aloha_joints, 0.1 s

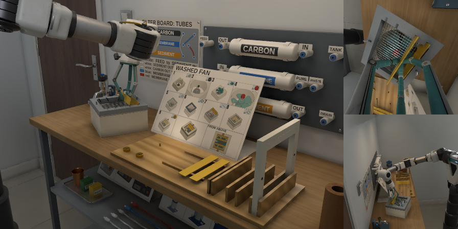R joints 68 37 -67 69 -101 102 -109, 563 -203 124, -23 6 -97, 72 -66 -21, 0, tips 0 -8 199, 4 3 199, -4 3 199. Torso joints 479. Base. Camera -600 -951 513, 86 39 -32, 41 -91 -1
[1.184, 0.650, -1.161, 1.197, -1.757, 1.779, -1.910, 0.00, 0.000, -0.008, 0.199, 0.004, 0.003, 0.199, -0.004, 0.003, 0.199, 0.479, 0.000, 0.000, 0.000]

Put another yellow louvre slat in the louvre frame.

[1.181, 0.648, -1.162, 1.194, -1.759, 1.775, -1.911, 0.01, 0.000, 0.001, 0.195, -0.008, -0.005, 0.193, 0.008, -0.005, 0.193, 0.479, 0.000, 0.000, 0.000]
